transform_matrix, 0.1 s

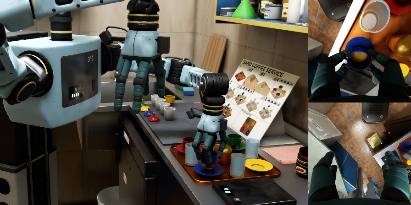R 423 -267 334, 0 0 -100, 0 100 0, 112, tips 19 -66 131, 19 66 131, -19 66 131, -19 -66 131. L 486 125 69, 0 0 -100, 37 93 0, 34, tips 19 25 131, 19 -26 131, -19 -25 131, -19 24 131. Base. Camera 709 -939 526, -35 90 -27, 93 37 3
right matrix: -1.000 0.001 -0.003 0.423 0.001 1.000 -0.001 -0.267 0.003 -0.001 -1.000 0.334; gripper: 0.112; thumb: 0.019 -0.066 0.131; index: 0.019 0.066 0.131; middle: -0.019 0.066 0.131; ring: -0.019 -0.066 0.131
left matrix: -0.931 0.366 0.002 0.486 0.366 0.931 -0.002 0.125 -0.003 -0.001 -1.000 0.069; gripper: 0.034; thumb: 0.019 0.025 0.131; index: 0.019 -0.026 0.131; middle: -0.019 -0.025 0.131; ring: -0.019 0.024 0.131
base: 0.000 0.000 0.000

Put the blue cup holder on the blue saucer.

left matrix: -0.931 0.365 0.002 0.486 0.365 0.931 -0.002 0.125 -0.002 -0.001 -1.000 0.066; gripper: 0.019; thumb: 0.018 0.019 0.130; index: 0.020 -0.017 0.129; middle: -0.018 -0.016 0.128; ring: -0.018 0.015 0.129
